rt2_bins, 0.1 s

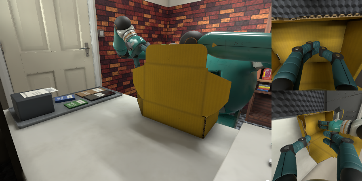R 535 -52 159, -1 67 -74, -2 74 67, 33, tips 0 -25 145, 12 26 147, -12 25 146. L 534 110 17, 0 1 -100, 0 100 1, 0, tips 0 2 143, 12 1 144, -12 -1 144. Base. Camera 967 331 252, -65 -70 -30, -73 68 -2

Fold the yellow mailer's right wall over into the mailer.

0 129 110 126 130 128 129 186 128 127 128 128 128 128 128 128 128 128 128 128 128 128 128 255 128 128 128 128 128 128 128 128 128 128 128 128
